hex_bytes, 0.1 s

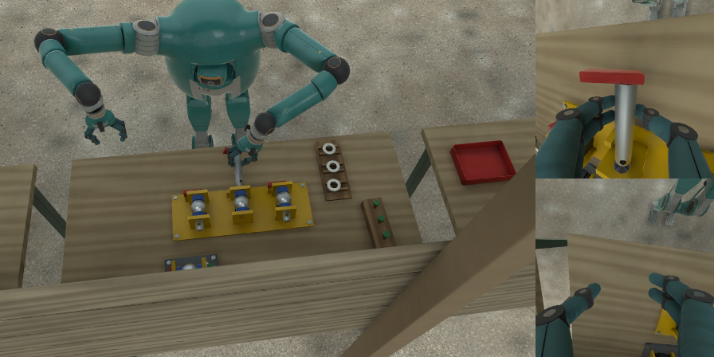R -512 1354 911, 0 100 0, 95 0 30, 66, tips 0 -42 146, 12 41 147, -12 41 147. L -77 1487 904, -41 91 -9, 90 42 11, 21, tips 0 20 145, 12 -18 146, -12 -18 147. Base. Camera 1558, 2 87 49, 100 -2 0

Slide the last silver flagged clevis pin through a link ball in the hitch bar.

8008008008008008007A68008008008008008008008008007BB80780B812802809F3E800800800800800800800800800800800800
